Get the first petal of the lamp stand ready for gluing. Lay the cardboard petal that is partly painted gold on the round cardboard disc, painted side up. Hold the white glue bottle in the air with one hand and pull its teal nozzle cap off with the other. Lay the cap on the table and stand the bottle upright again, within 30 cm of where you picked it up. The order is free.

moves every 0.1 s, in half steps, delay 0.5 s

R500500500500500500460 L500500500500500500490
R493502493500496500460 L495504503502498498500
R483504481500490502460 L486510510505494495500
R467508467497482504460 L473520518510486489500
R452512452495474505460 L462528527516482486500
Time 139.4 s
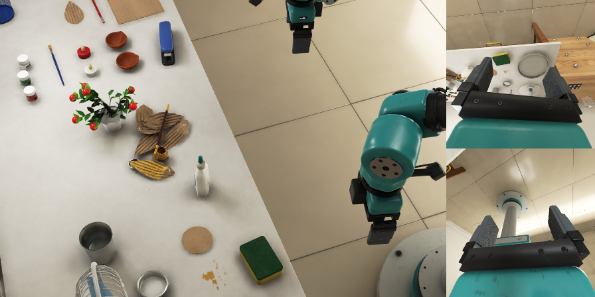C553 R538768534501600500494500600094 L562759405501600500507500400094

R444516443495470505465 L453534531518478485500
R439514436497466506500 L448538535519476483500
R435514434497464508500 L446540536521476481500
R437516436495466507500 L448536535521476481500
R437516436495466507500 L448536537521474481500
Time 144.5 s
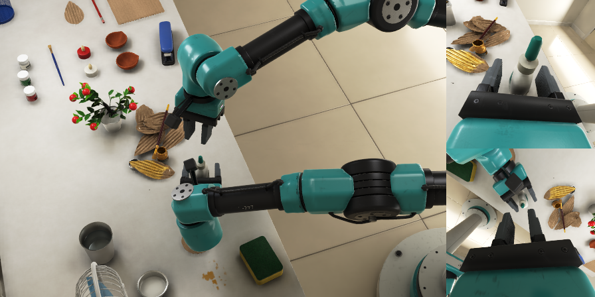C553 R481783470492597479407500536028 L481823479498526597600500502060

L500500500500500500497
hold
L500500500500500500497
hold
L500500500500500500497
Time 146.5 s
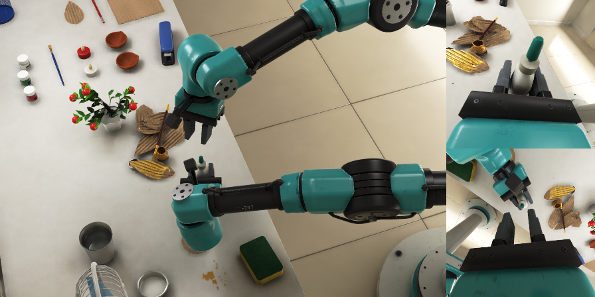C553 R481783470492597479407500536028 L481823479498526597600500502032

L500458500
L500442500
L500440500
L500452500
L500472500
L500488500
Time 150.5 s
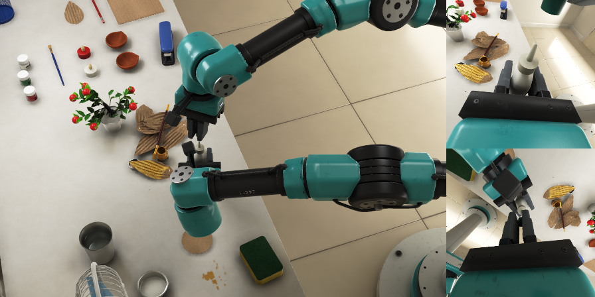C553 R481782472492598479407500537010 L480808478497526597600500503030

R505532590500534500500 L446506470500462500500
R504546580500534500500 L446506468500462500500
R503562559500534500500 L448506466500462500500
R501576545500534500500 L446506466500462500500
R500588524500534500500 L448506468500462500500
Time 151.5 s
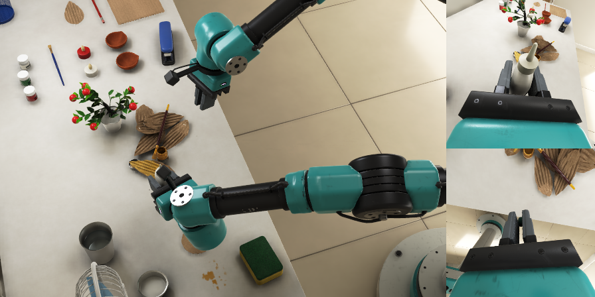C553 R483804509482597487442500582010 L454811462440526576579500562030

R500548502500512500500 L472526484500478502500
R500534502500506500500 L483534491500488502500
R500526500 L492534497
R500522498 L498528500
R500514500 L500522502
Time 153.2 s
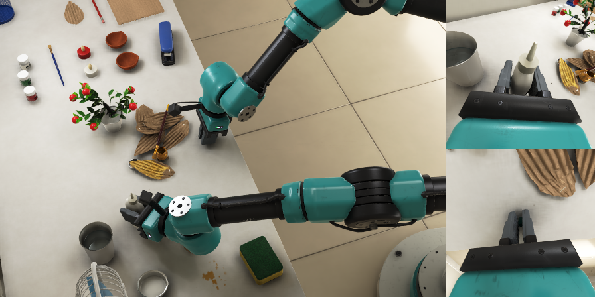C553 R483835510479597492467500595016 L439823452417526549550500586040

hold
R500484500 L513496492
R500466500500500500529 L529490482
R493446495502502502500 L549480467
R482440487501504506500 L565476459
R461450474500510514500 L573464446
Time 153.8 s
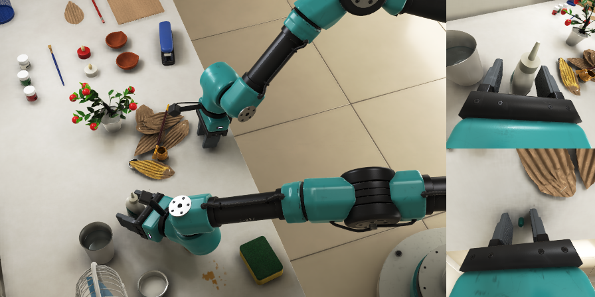C553 R483835510479597492467500594034 L439823452416526549550500587061

R443474465501518520500 L571464444
R434484456502520525500 L570458440
R430488453502520527500 L568456437
R428488453502520527500 L564456437
R428488453502520527500 L564456437
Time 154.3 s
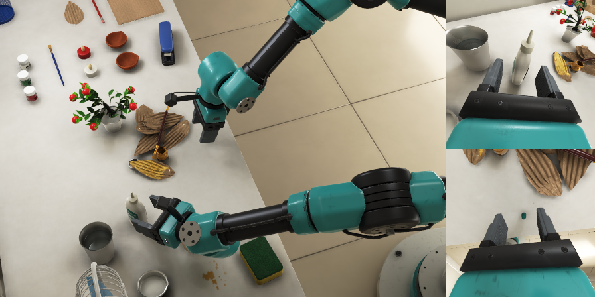C553 R478823507473596494471498596063 L453817443416526548550500587061

R434490456502518527500 L566454435
R441492463502516525500 L566456437
R456492471501512518500 L566456437
R470494481500508512500 L564458437
R485498492 L559458442
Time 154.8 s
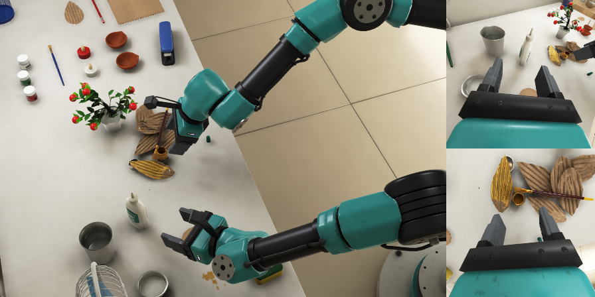C553 R460819494452587503491492599063 L471805427416526548550500587061

R494500497500502502500 L555462445
R498500500 L542472460
L526482474
L512492490
hold
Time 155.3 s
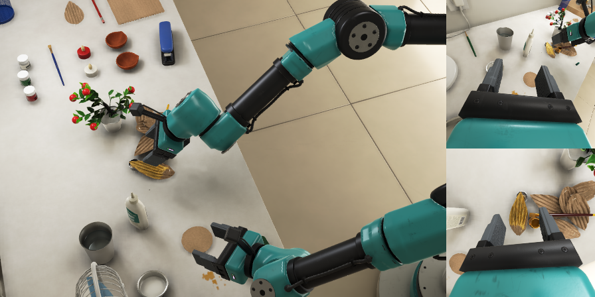C553 R449817487440580509502491600063 L488794410416526548550500587061

L500500498
hold
hold
hold
R488510500500500502492
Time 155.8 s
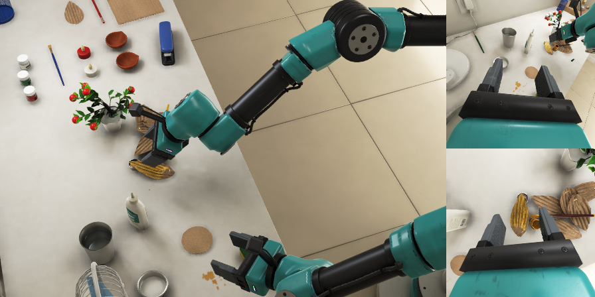C553 R449817487440580509502491600063 L494789404416526549550500587061

R474520498
R464528499502500502500
R464528497
R474532498
R486530498
R494530499
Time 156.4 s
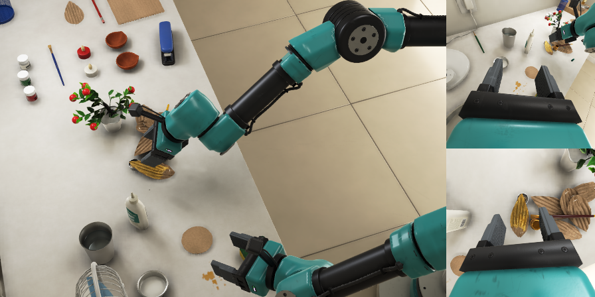C553 R447819487440579509503491600055 L494789404416526549550500587061

R498532500
R500528500
R500526500
R500514500
R500506500
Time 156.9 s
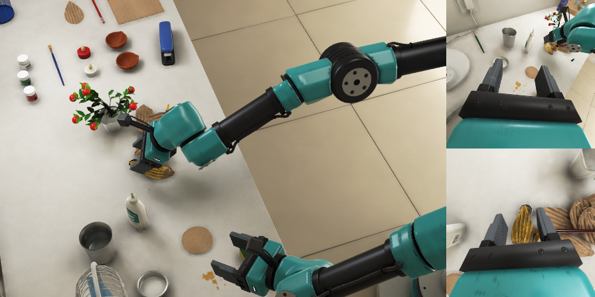C553 R441827486439579509502490600055 L494789404416526548550500587061

hold
hold
R500500500500500502497
R500500500500500500496
hold
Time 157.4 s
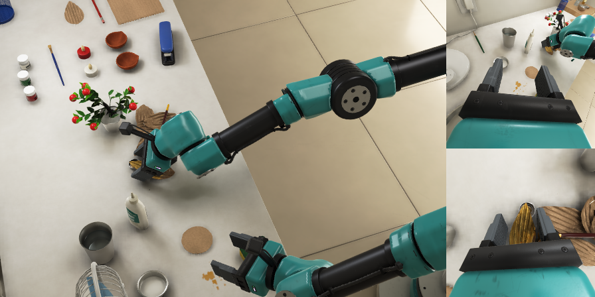C553 R441833487439579509503490599055 L494789404416526549550500587061

R500500498500500500497
hold
R500500500500500500497
hold
R500500500500500500497
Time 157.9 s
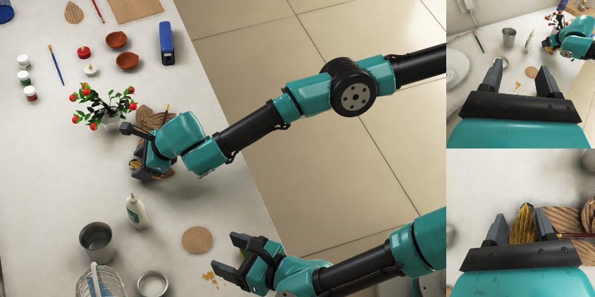C553 R441833487439579509503490599051 L494789404416526549550500587061

R500500500
R500500500500500500497
hold
hold
R500494500
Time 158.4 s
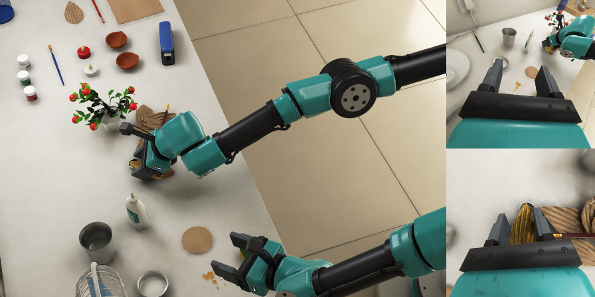C553 R441833486439579509503490599043 L494789404416526549550500587061

R498482498
R498466498
R501454496
R500450498
R501462496
R498478498
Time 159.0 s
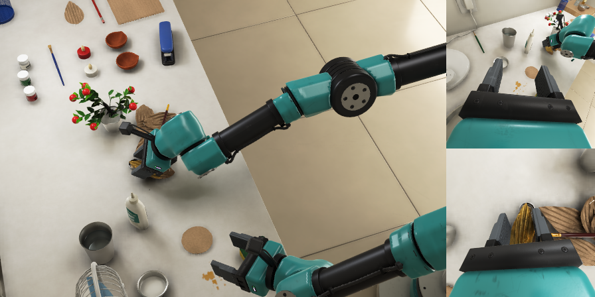C553 R441831486439579509503490599042 L494789404416526549550500587061

R500490500
R500498500
hold
hold
hold
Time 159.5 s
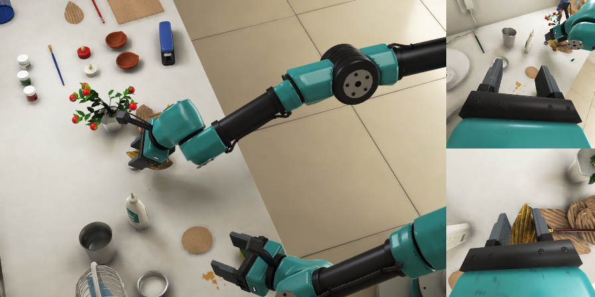C553 R441821485439579509503490599042 L494789404416526549550500587061

R511500494500498500500
R524500487500494498500
R539494480500490498500
R553498469499486496500
R564494461499482496500
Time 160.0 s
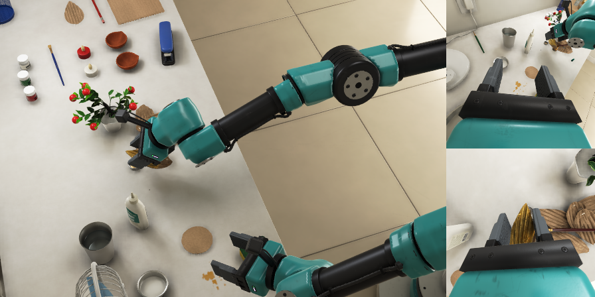C553 R441820485439579509503490599042 L494789404416526549550500587061

R571498446499478494500
R573498428499474494500
R560502412499474494500
R543504403501474492500
R530508395501474492500
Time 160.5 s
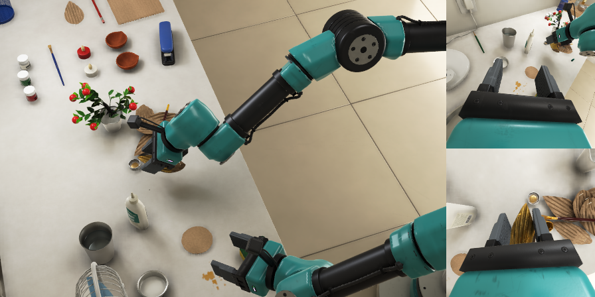C553 R452820479440580503492490599042 L494789404416526549550500587061

R522508392499476494500
R519510398499476494500
R518512408501478494500
R512518435501484496500
R508526459500490498500
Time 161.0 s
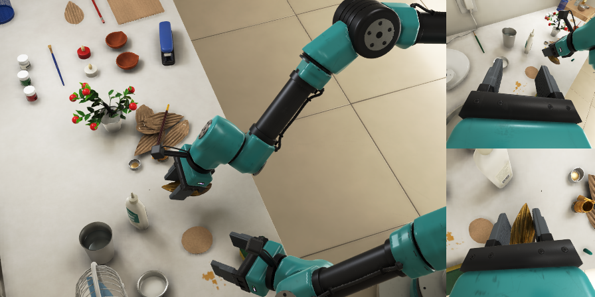C553 R467820455446583490468491594042 L494789404416526549550500587061

R503530480
R502532486
R501532494
R500528500
R500518502
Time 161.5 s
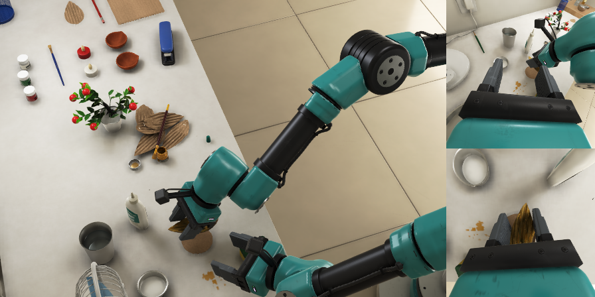C553 R471825435452586481452493588042 L494789404416526549550500587061

hold
hold
R500500500500500500520
hold
hold
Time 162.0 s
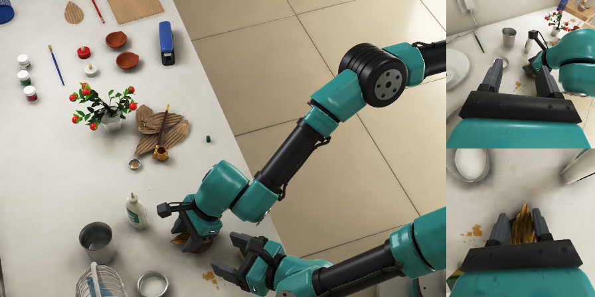C553 R471833433452586481452493588042 L494789404416526549550500587061

hold
R500498500
R500486500
R500468500
R503446507
R510432518
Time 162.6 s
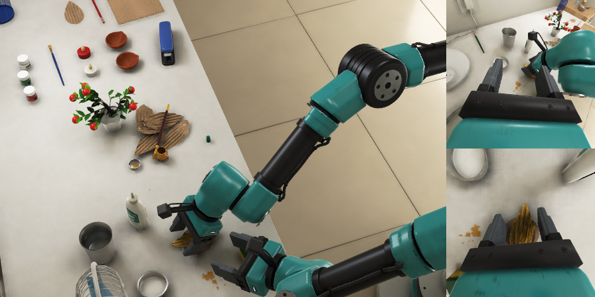C553 R471833433452586481452493588062 L494789404416526549550500587061

R520430539
R530436557
R534442568
R536446568
R535448566
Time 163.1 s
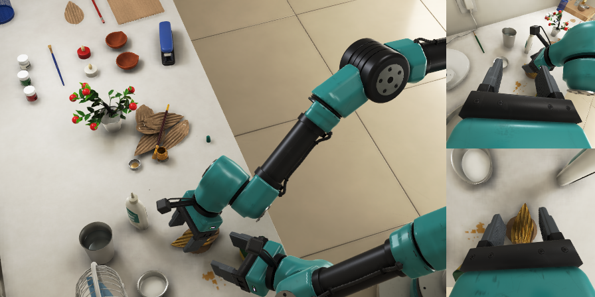C553 R472824434452586481452493588062 L494789404416526549550500587061

R530454559
R524466544
R516476531
R508490515
R503496507
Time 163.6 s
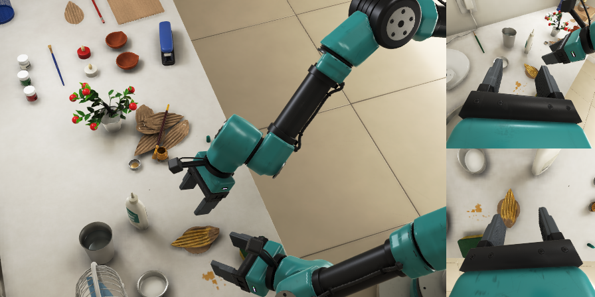C553 R480807450452585481452493588062 L494789404416526549550500587061

hold
hold
hold
hold
hold
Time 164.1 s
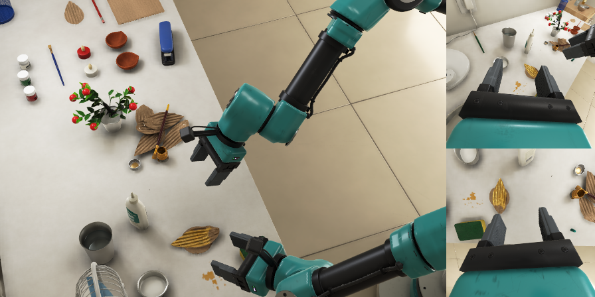C553 R485800459452586481452493587062 L494789404416526549550500587061

hold
hold
hold
hold
hold
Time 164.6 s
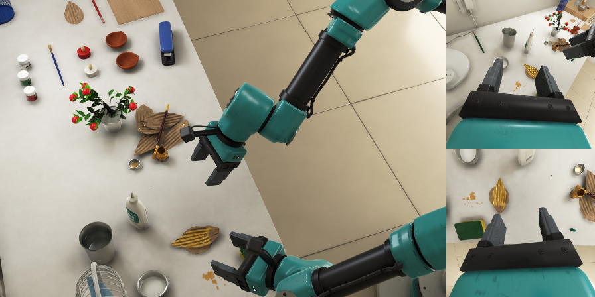C553 R485800459452586481452493588062 L494789404416526549550500587061

hold
hold
hold
hold
hold
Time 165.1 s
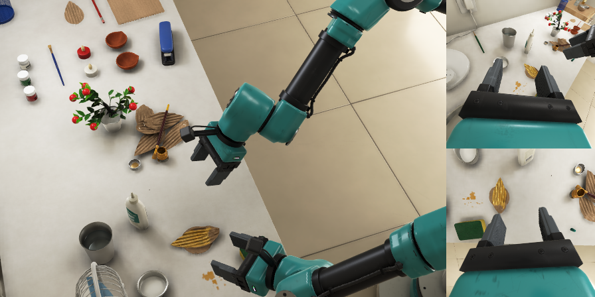C553 R485800459452586481452493588062 L494789404416526549550500587061

done
